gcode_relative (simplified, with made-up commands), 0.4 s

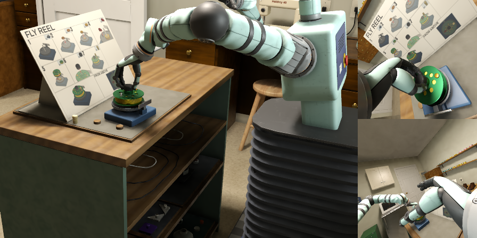R 383 -82 332, -33 93 -14, 85 36 40, 81, tips 13 -10 103, 18 89 104, 3 90 105. L 534 318 116, -1 0 -100, -99 -14 1, 22, tips 13 -23 104, 20 -57 105, 5 -58 105. Camera -154 1488 601, 37 -84 -40, -91 -42 3

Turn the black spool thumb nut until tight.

T2 G91 G1 X-0.3 Y0.7 Z-0.2 A0.1 B-0.2 C-43.0 S7.4
